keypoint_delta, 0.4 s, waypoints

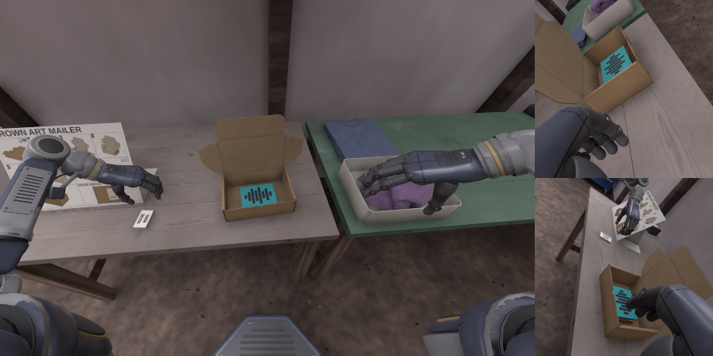R 270 329 231, -13 99 4, -94 -14 30, 96, tips 15 -16 121, 21 109 122, 4 110 124, -13 111 119, -28 109 99. L -390 496 358, 4 100 1, -96 4 -27, 65, tips 15 -7 124, 21 -87 125, 4 -87 125, -12 -88 122, -27 -88 110. Base. Head 0 48. Camera 625, 0 74 67, 100 0 0

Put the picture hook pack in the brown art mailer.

R500500500t500500500i500501500m500500500r500500500l500500500 L442529490486497520502502476t500500500i500500500m500500500r500500500l500497499 B500500500 E499500
